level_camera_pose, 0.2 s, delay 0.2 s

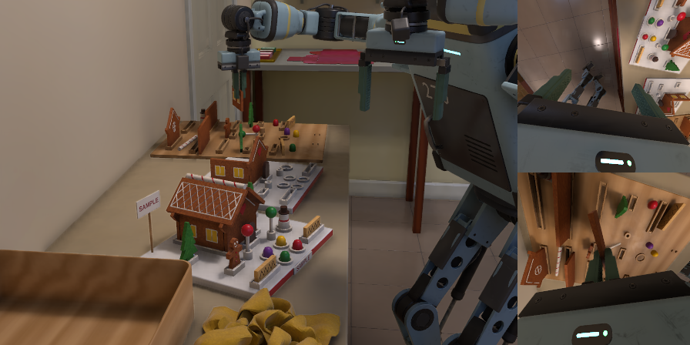R -59 375 1696, 0 100 0, 95 0 31, 7. L 224 236 956, 0 100 0, -85 0 52, 110. Base. Camera 501, 0 34 94, 100 1 0
R485594674500600500595500531007 L556559489500600500415500552110 B500500500

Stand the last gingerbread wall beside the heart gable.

R485591659501600500554499584008
